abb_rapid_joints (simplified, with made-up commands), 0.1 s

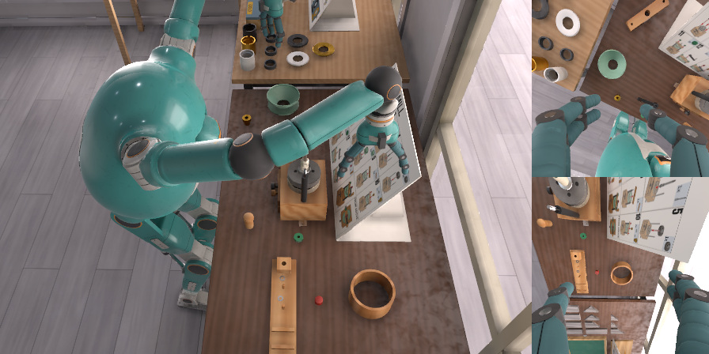R joints 136 54 -94 57 -71 104 -157, 599 -236 369, 4 -12 -99, 99 13 3, 126, tips 0 -75 145, 12 74 146, -12 74 146. L joints 7 122 43 114 -51 99 -18, 341 315 345, 0 -1 -100, 45 -89 1, 54, tips 0 36 145, 12 -35 146, -12 -35 147. Torso joints 429. Base. Camera 413 -934 1221, -6 62 -79, 100 5 -3
T_ROB_R: MoveAbsJ [135.6,54.0,-94.4,57.2,-71.0,104.3,-157.0], v10, fine, tool0;
T_ROB_R: g_MoveTo 126.1;
T_ROB_R: Set_thumb [0.0,-74.6,145.3];
T_ROB_R: Set_index [11.5,73.9,146.3];
T_ROB_R: Set_middle [-11.5,73.9,146.4];
T_ROB_L: MoveAbsJ [7.1,121.8,42.8,114.1,-50.9,98.5,-18.4], v10, fine, tool0;
T_ROB_L: g_MoveTo 54.1;
T_ROB_L: Set_thumb [0.0,36.0,145.3];
T_ROB_L: Set_index [11.5,-35.1,146.5];
T_ROB_L: Set_middle [-11.5,-35.3,146.9];
Set_torso [429.4];
Set_base [0.0,0.0,0.0];

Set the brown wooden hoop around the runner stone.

T_ROB_R: MoveAbsJ [134.7,52.8,-95.6,49.7,-73.3,105.4,-160.3], v300, fine, tool0;
T_ROB_R: Set_thumb [0.0,-75.3,145.1];
T_ROB_R: Set_index [11.5,73.4,146.4];
T_ROB_R: Set_middle [-11.5,73.8,146.4];
T_ROB_L: g_MoveTo 54.2;
T_ROB_L: Set_thumb [0.0,36.9,145.5];
T_ROB_L: Set_index [11.5,-34.8,146.4];
T_ROB_L: Set_middle [-11.5,-35.3,147.0];
Set_base [0.1,0.0,0.0];
